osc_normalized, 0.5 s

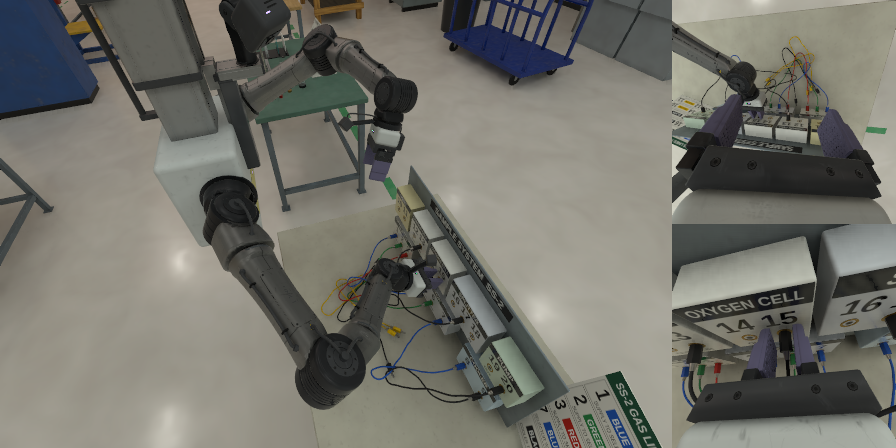R 523 -347 227, 88 0 -47, 0 -100 0, 23. L 401 -165 524, -34 -21 -92, 17 94 -28, 94. Base. Camera 174 -768 1033, 13 66 -74, 96 -26 -6

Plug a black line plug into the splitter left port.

[-0.042, -0.003, 0.064, 0.001, 0.004, -0.004, 0.41, 0.000, 0.000, 0.000, 0.000, 0.000, 0.000, -1.00, 0.000, 0.000, 0.000]
